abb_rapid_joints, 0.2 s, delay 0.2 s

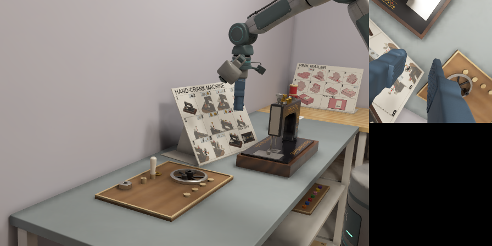R joints 35 28 93 -1 60 -33, 495 -327 229, -1 -1 -100, 2 100 -1, 36. Torso joints 167. Base. Camera 518 1215 521, 10 -97 -23, -99 -12 5
MoveAbsJ [34.7,27.6,92.8,-1.0,59.8,-32.9], vmax, fine, tool0;
g_MoveTo 35.9;
Set_torso [167.1];
Set_base [0.0,0.0,0.0];

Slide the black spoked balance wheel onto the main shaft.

MoveAbsJ [25.2,33.7,91.6,0.2,54.9,-16.6], vmax, fine, tool0;
Set_base [0.0,-0.2,0.0];
